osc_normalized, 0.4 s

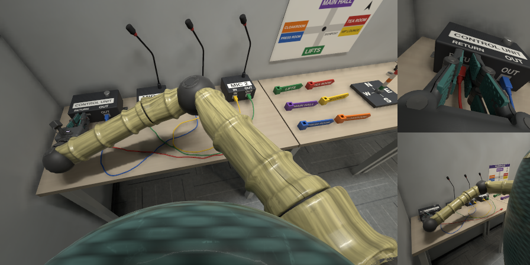R 643 479 56, 95 18 -25, 18 -98 0, 14. Base. Camera 125 -1 634, 61 -1 -79, -1 -100 0

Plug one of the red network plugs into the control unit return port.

[0.000, 0.000, 0.000, 0.003, 0.003, -0.003, 0.46, 0.000, 0.000, 0.000]
